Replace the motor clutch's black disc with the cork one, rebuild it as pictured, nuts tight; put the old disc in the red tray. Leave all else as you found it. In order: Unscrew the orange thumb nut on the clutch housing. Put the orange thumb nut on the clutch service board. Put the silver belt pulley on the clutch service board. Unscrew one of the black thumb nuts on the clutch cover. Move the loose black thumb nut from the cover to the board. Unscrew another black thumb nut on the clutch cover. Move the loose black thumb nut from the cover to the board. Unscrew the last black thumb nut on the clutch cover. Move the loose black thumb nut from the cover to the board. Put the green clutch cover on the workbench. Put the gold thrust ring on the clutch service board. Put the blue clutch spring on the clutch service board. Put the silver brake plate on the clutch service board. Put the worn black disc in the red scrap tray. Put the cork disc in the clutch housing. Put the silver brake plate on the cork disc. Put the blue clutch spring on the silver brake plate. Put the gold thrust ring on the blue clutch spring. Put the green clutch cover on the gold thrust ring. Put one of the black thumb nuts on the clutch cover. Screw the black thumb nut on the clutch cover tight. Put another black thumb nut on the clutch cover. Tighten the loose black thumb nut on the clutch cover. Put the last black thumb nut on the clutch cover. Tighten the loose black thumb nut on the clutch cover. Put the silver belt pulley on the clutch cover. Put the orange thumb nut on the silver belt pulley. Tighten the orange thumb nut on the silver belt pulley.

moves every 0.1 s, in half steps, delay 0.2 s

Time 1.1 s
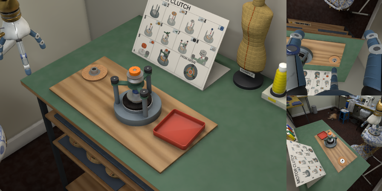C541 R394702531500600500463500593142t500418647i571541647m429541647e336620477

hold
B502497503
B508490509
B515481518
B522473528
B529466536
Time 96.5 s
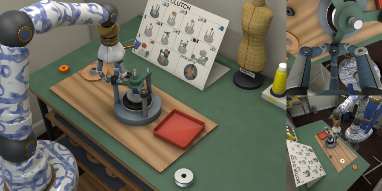C541 R466730535500600500496500400024t500481646i517510647m482510646e414642478

R500498498500392500500
R500498498500390500500
R500498498500390500500
R500498498500392500500i489492494
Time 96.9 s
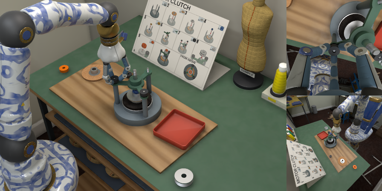C541 R466730535500600500571500430024t500481646i517510647m482510646e415642477

R500498498500392500500
R500498498500392500500
R502498500500392500500
R502498500500392500500
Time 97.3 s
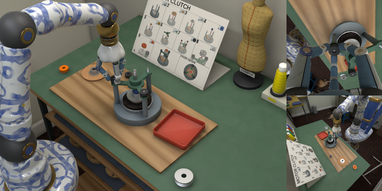C541 R466730535500600500600500506024t500480647i517510647m482510646e416642476

R502498500500392500500
R502498500500392500500
R502498500500392500500
R502498500500390500500
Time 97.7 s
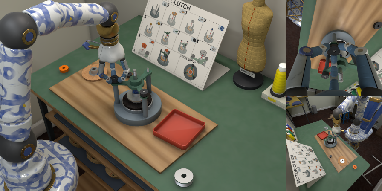C541 R466730535500600500563500577024t500480647i517510647m482510646e417642475

R502498500500392500500
R502498500500392500500
R502498500502390500500
R500498500502390500500
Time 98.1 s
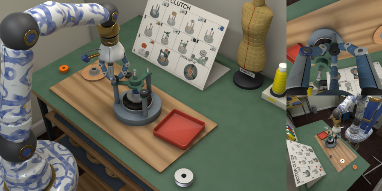C541 R466730535500600500485500599024t500481646i517510647m483510646e418642474

R500498500500392498500t500510496i488491493
R500498500500392498500
R500498500500392500500
R500498500500392500500
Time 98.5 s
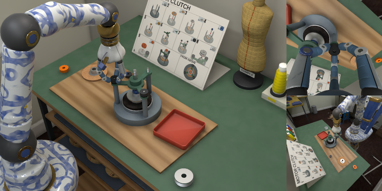C541 R466730535500600500417500555024t500481646i517510647m482510646e419642473

R500498500500392500500t500508497i491494495m509495496
R500498500502392500500t500503499i497498499m503498499
R500498500502402500500t500499500i501500500m499500500
R500498500500440500500t500499500i501500500m499501500
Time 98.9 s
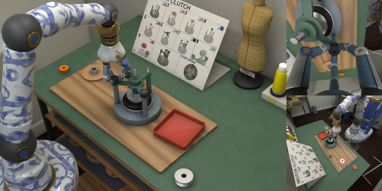C541 R466730535500600500403500476024t500480647i517510647m482510646e420642473

R500500500500488500500t500498500i502501500m499501500
R500500500500544500500t500498500i502501500m498501500
R500498500500588500500t500494500i505502500m496503500
R500500500500606500500m496503500
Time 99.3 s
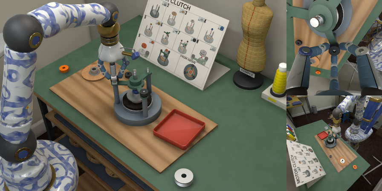C541 R466730535500600500410500456029t500478647i519511647m480511647e420642473

R500500500500608500500m498502500
R500500500500608500500i501501500
R500500500500608502500
R500500500500608502500
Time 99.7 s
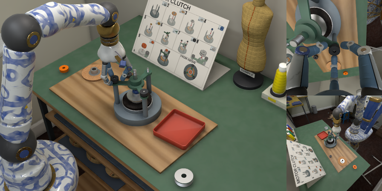C541 R466730535500600500406500535038t500473647i523513647m477514647e419642473

R500500500498608500500
R500500500498608500500
R500500500500608500500
R500498500500608500500
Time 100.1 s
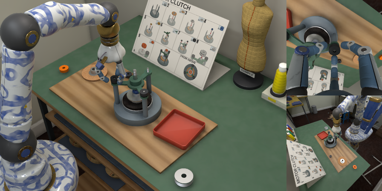C541 R466730535500600500453500588038t500473647i523513647m477514647e418642474

R500498500500608500500
R500500500500608500500
R500500500500608500500
R500500500500606500500
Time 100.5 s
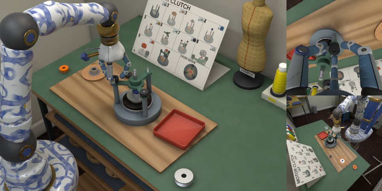C541 R466730535500600500534500594038t500473647i523513647m477514647e417642475

R500500500500608500500
R500500498500608500500
R500500500502608500500
R500500500502608500500
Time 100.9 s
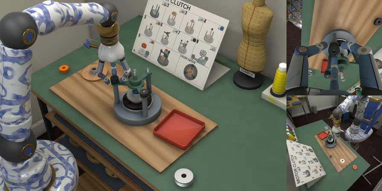C541 R466730535500600499592500539038t500473647i523513647m477514647e416642476

R500498500500608500500
R500498500500608500500
R500500500500608500500
R500500500500608500500
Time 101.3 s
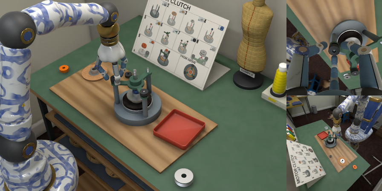C541 R466730535500600500591500458038t500473647i523513647m477514647e415642476

R500500500500608500500
R500500500500608500500
R500500500500608500500t500504500i497498500m502498500
R500500500500608500500t500506500i495497500m504497500
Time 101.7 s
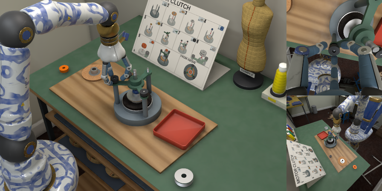C541 R466730535500600500530500405038t500473647i523513647m477514647e414642477

R500500498500598500500t500506500i495497500m504497500
R500500500500562500500t500506500i495497500m505497500
R500498500t500506500i495497500m505497500
Rt500501500i497499500m501500500
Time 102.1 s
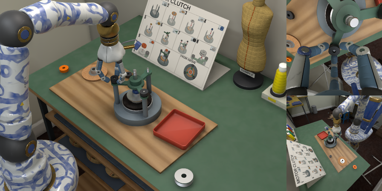C541 R466730535500600500457500410028t500478647i519511647m480511647e413642478

Rt500504498i494497497m505497498
Rt500508496i489494494m510494495
Rt500510495i488494493m511493494
R500500500500494500500t500509496i490495495m510494495
R500498500500456500500i489494495m510493495
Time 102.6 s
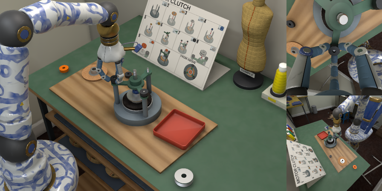C541 R466730535500600500454500411024t500480647i517509647m482511647e413642478

R500498500500414500500
R500498500500398500500t500509496i489493494m511493494
R500498500500396500500t500511495i488492493m513493493
R500498500500396500500i486491492m515492492
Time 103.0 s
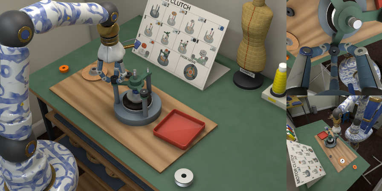C541 R466730535500600500505500400024t500480647i516510647m482510647e414642477

R500498498500396500500t500512494
R500498498500396500500i486491492
R500498498500394500500
R500498498500396500500
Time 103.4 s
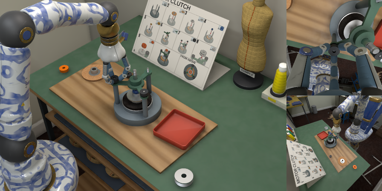C541 R466730535500600500568500427023t500480647i516509646m482510646e415642477

R500498498500396500500
R500498498500396500500
R500498498500396500500
R500498498500394500500
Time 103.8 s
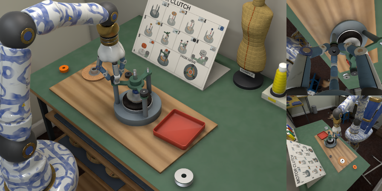C541 R466730535500600500600500509023t500480646i517509646m482510646e416642476

R500498500500394500500
R502498500500396500500
R502498498500396500500
R502498498500394500500
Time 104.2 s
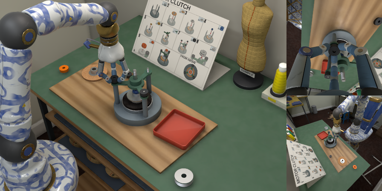C541 R466730535500600500570500571023t500480646i517509646m483510646e417642475

R502498500500394500500
R500498500500396500500
R500498500500396500500
R500500500500396500500
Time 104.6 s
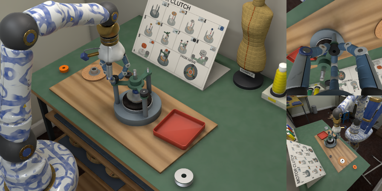C541 R466730535500600500497500600023t500481646i517509646m483510646e418642474

R500500500500396500500
R500500500500396500500
R500500500500394498500
R500498500500394498500
